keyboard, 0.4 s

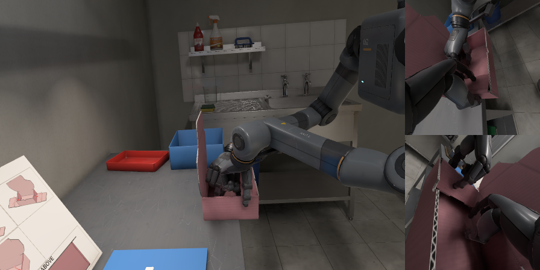R 20 442 965, -33 92 -21, -50 -36 -79, 15, tips 17 25 123, 25 69 125, 6 44 75, -13 40 66. L 78 408 851, 2 100 -6, 37 -6 -93, 24, tips 17 -20 123, 26 -76 125, 6 -44 75, -13 -41 66. Base. Camera 469, -2 25 97, 100 7 0

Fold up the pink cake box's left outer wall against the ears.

R> z24 L> a4 f9 s1 k14 e5 l2 x24 thumb 0 -7 -1 index -1 8 -1 middle 0 0 -4 ring 0 0 -4
